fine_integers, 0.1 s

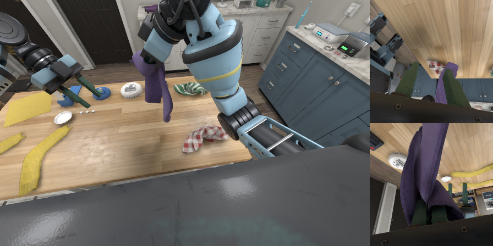R 494 39 1177, 31 56 -77, -93 34 -13, 4. L 495 233 1080, -27 -50 -82, 87 -49 1, 42. Base. Head -10 55. Camera 140 -12 1381, 57 -10 -82, -17 -99 0
49350,3908,117655,-14702,20013,3741,418,49488,23348,107987,23565,13821,-7352,4150,0,0,0,-1721,9581

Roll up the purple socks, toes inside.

49267,3710,117464,-16238,19176,3126,381,49486,23352,107972,23565,13826,-7355,4150,2,-8,0,-1714,9581
